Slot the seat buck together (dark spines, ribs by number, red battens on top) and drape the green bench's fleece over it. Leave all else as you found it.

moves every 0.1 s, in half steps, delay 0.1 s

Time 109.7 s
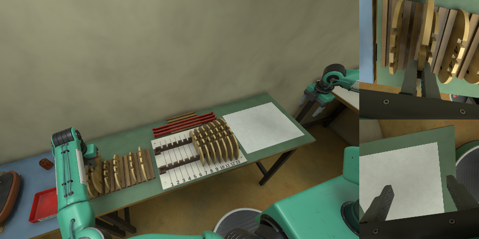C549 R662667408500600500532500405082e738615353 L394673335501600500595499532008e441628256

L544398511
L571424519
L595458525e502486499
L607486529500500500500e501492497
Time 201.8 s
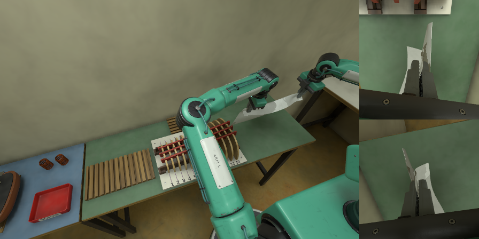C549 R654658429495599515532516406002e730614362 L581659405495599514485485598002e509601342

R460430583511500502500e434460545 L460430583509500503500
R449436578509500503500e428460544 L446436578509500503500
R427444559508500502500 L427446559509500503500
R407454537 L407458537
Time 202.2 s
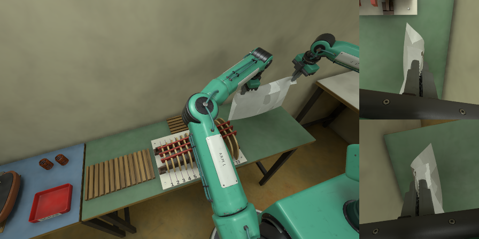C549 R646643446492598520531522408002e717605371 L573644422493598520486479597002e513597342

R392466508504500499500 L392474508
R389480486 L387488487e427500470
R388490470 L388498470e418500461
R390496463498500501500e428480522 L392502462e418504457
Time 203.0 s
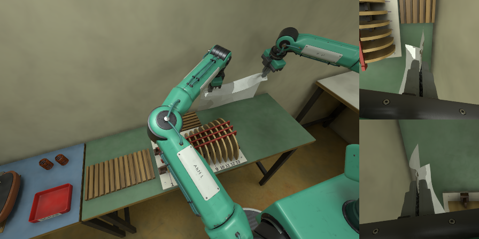C549 R603636442492597522531523408002e686594382 L529639419493597523486476596002e485597327

R389498462498500501500 L391504460e437516451
R391498460498500501500 L391504460497500499500e442518450
R392496462 L392506462e446518449
R392498462 L394508461497500499500e450520452
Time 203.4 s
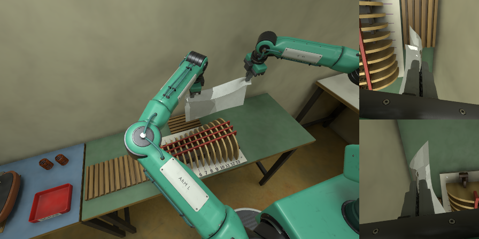C549 R582636436493598521531522407002e668592384 L509641412493597521486478596002e470600316

R396506457497500499500 L396514457497500499500e452524450
R399512450494500499500 L400524452494498499500e455528451
R409522444491500497500 L410538445491498497500e460530455
R419528437488498496500 L421548437488500496500e461534454
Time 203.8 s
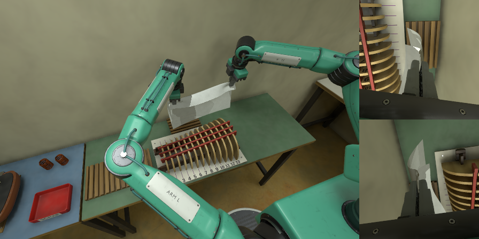C549 R560637427494598519531520407002e649591384 L487644403494598519486480597002e460604304

R441536424483500497500 L441556424482500495500e465532451
R464540411479500495500 L464558411477500494500e470530455
R495542400473500492500 L496550399473500492500e475524459
R518542391470500491500 L519546393470500491500e477522460
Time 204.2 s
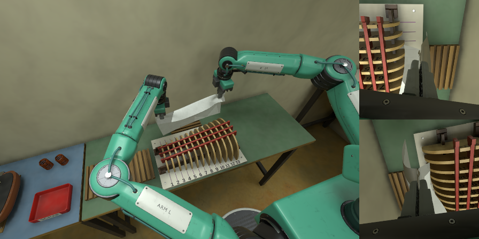C549 R544644413497600509532509406002e636594383 L472655389498600509485491598002e452611293

R534544390467500491500 L534544390469500490500e481518462
R538544389466500489500 L538544392469500490500
R537546395463500489500 L537550395469500490500
R535550399458500488500 L536558400469500490500
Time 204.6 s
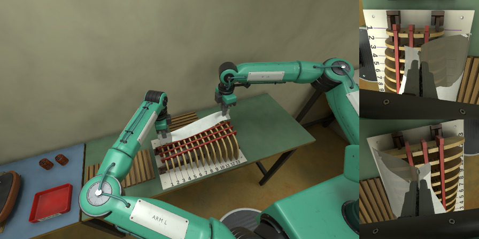C549 R548653391504599488532488406002e639598385 L475665367504599489485512598002e447615283

R534552407454500485500 L533568410472500490500
R530552417454500485500e496562519 L531572421476500492500
R524556435463500489500 L523570438481500493500
R517556454478500493500 L518564459488500496500
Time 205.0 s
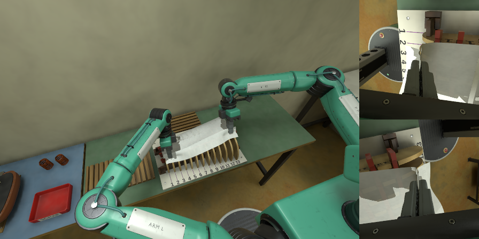C549 R555665369515589457529454416002e640609390 L483680346512594467487534593002e444622277

R512548475491500497500 L510552476e499514503
R507538488 L507540488497500499500
R504522495 L504520495
R502506499500500500500
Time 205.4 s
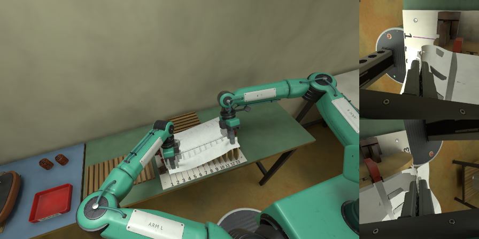C549 R557675363518583448527445421002e640617391 L485691340513591462488540591002e444625276

hold
hold
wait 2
R504498499 L504496499
R507498500 L506494501
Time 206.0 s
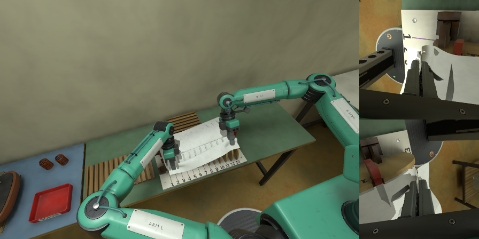C549 R557677363518583448527445421002e640618392 L485693340514591461488540591002e444626276

hold
hold
hold
R502498499500500500514 L503498498500500500514
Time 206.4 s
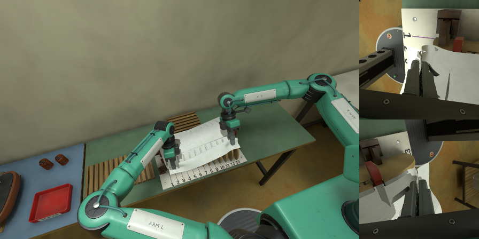C549 R558677363518583448527445421002e641618392 L486692340513591461488540591002e444625276

L503498498
hold
hold
R501500502
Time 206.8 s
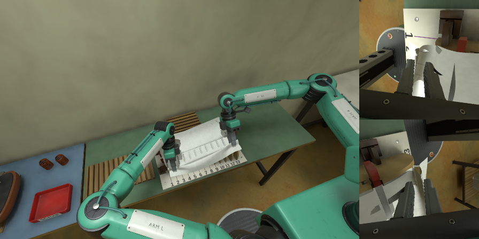C549 R558676362518583448527445421016e641618392 L486692339514591461488540591015e444625276

R501492504 L499492506
R500478507 L498478508
R498456511 L498454511503500501500
R498436511503500501534 L500432507504500502535
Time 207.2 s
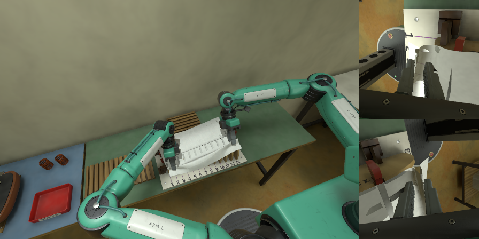C549 R557675363518583447527444421016e641617391 L485690340514591461488541590016e444625277

R502424499513500505500e507446488 L504416495509500503500
R507420481524500510500e518428483 L508410480516500506500
R515424461535500512500 L514414459523500509500
R518434449543500514500 L517422447528500510500
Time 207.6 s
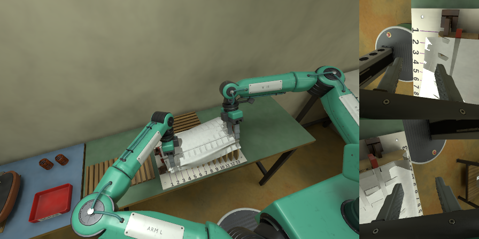C549 R557661364515588455528452417050e643606389 L485675340512594467487534593051e443620272

R520442448543500514500 L517432447528500510500
R518450452538500513500 L516442453526500509500
R514464467528500510500 L512456468519500507500
R510476479519500507500 L510470479512500504500
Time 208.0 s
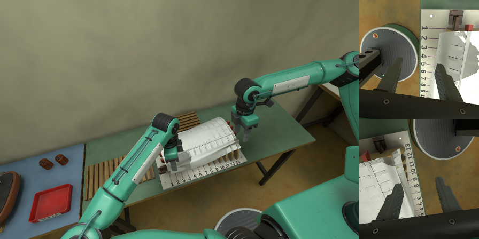C549 R561648353506598483532482407050e649589383 L489660330505599486485514598051e442620257

R505488489 L505486489
hold
hold
hold
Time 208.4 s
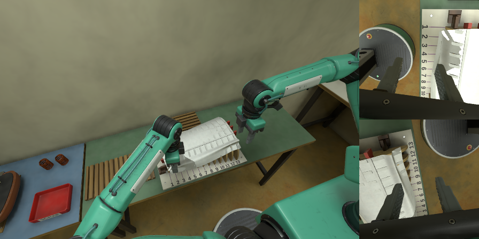C549 R562645351503600491532491406050e650584380 L489657327503600492485508598051e442620253

hold
hold
hold
hold
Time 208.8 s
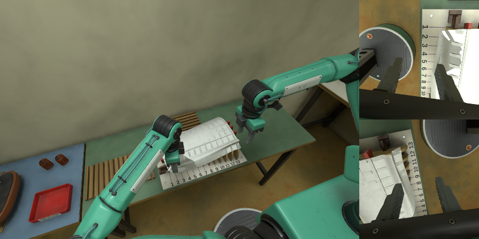C549 R562645350503600491532490406050e650584380 L489657327503600492485509598051e442620253

hold
hold
hold
hold
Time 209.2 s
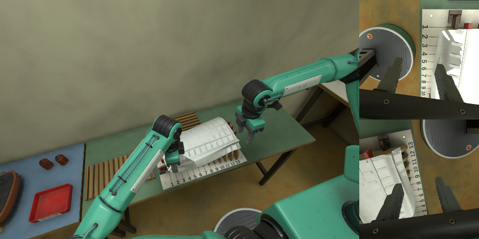C549 R562645351503600491532490406050e650584380 L489657327503600492485509598051e442620253

done
